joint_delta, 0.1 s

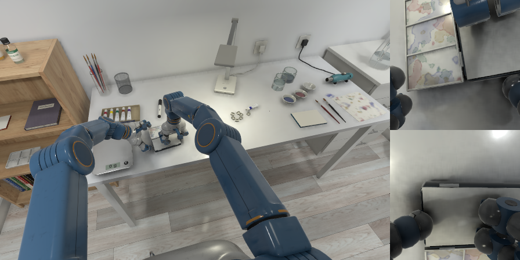R joints 1 89 21 30 142 -67 100, 647 -64 31, -1 10 -99, -12 99 10, 36, tips 0 -30 108, 15 28 109, -15 28 109. L joints 5 81 -5 49 38 43 -40, 677 53 39, 26 -61 -74, -95 -2 -31, 85, tips 0 54 116, 15 -53 117, -15 -53 117. Torso joints 172. Camera 56 -19 764, 63 -16 -76, -24 -97 0

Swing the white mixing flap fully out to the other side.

R525491528515520508475501t500500501i500500500m500500500 L500501500500500499500499t500501500i500500500m500500500
